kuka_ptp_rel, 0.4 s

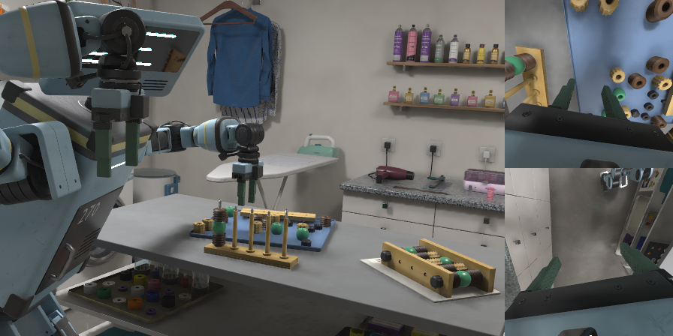R joints 40 123 19 118 135 -101 34, 308 -379 1193, 0 0 -100, 0 100 0, 110. L joints 103 85 -69 114 93 -97 6, 400 459 965, 0 -1 -100, 39 92 -1, 50. Torso joints 404. Base. Camera 644 -1252 1338, -13 98 -15, 99 14 4

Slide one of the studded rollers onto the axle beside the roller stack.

R: PTP_REL {A1 0.08, A2 -0.08, A3 -0.06, A4 0.01, A5 -0.04, A6 -0.05, A7 -0.01}
L: PTP_REL {A1 -4.27, A2 -0.25, A3 -1.41, A4 -12.14, A5 -2.98, A6 5.43, A7 -14.12}
